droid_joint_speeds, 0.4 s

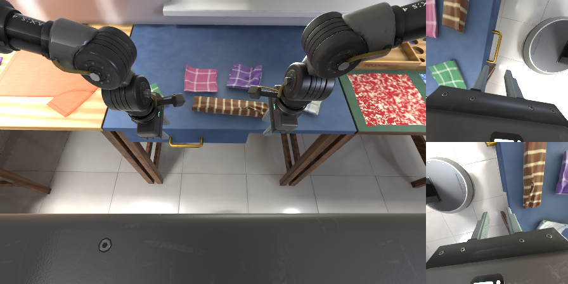R joints 100 28 -116 126 -60 -13 93, 443 -158 898, 14 14 -98, 99 0 14, 35. L joints 96 26 -113 126 -63 -20 95, 440 142 881, 18 -15 -97, -98 0 -19, 34. Torso joints 735. Base. Head 0 62. Camera 114 0 1412, 47 0 -88, 0 -100 0

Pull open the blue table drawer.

[0.00, 0.00, 0.00, 0.00, 0.00, 0.00, 0.00, 0.69, -0.35, -0.13, -0.14, 0.02, 0.05, -0.78, 0.03, 0.72, 0.000, 0.000, 0.000, 0.000, 0.00, 0.00]
